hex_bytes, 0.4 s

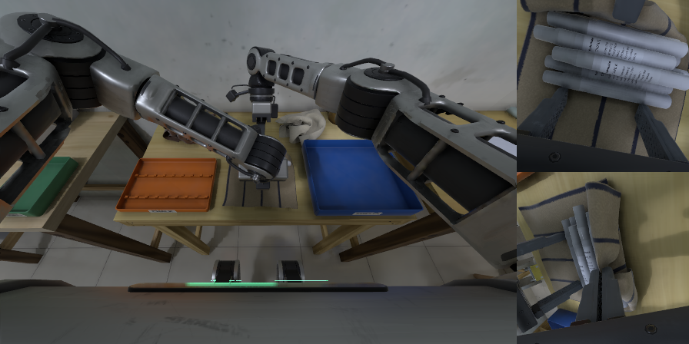R 8 385 361, 0 87 -50, 0 50 87, 2. L 10 423 266, 0 92 39, 100 0 0, 80. Base. Head 0 56. Camera 440, 0 83 56, 100 0 0

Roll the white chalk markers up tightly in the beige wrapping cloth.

8007678048177FF801FFF7D67FF7EB800800800465800800800800800
